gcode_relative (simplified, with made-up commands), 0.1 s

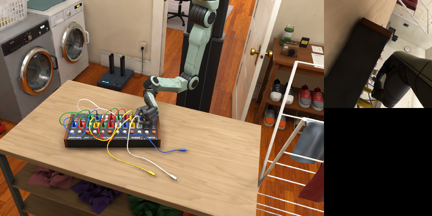R 659 -154 89, 89 -39 -22, 41 91 2, 0, tips 23 43 129, 25 66 132, 8 54 75, -14 52 67. Base. Camera 1662 220 993, -77 -20 -60, -30 95 6

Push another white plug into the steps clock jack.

G91 G1 X-0.6 Y-0.2 Z3.1
